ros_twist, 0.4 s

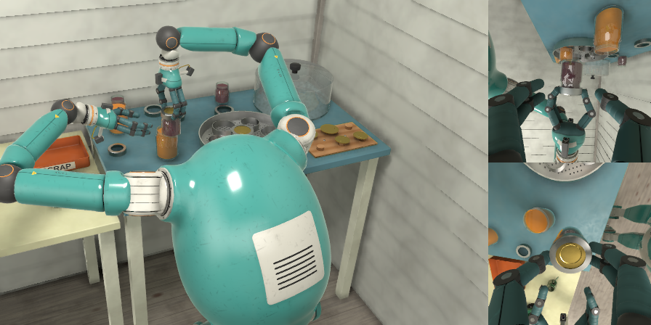R 451 -35 230, 0 0 -100, -100 -7 0, 54, tips 0 -35 145, 12 36 146, -12 36 146. L 455 65 215, -10 -93 -35, 99 -10 -1, 77, tips 0 48 145, 12 -46 147, -12 -46 146. Base. Camera -911 686 1058, 67 -50 -55, -57 -82 5

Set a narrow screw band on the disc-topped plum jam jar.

right_twist: {linear: {x: -0.007, y: -0.025, z: 0.043}, angular: {x: -0.02, y: -0.01, z: 0.73}}
right_gripper: {position: 0.039}
right_thumb: {thumb_x: 0.000, thumb_y: 0.000, thumb_z: 0.000}
right_index: {index_x: 0.000, index_y: 0.000, index_z: 0.000}
right_middle: {middle_x: 0.000, middle_y: 0.000, middle_z: 0.000}
left_twist: {linear: {x: -0.012, y: -0.206, z: -0.044}, angular: {x: 0.00, y: 0.00, z: 0.00}}
left_gripper: {position: 0.077}
left_thumb: {thumb_x: 0.000, thumb_y: 0.000, thumb_z: 0.000}
left_index: {index_x: 0.000, index_y: 0.000, index_z: 0.000}
left_middle: {middle_x: 0.000, middle_y: 0.000, middle_z: 0.000}
cmd_vel: {linear: {x: 0.000, y: 0.000}, angular: {z: 0.000}}
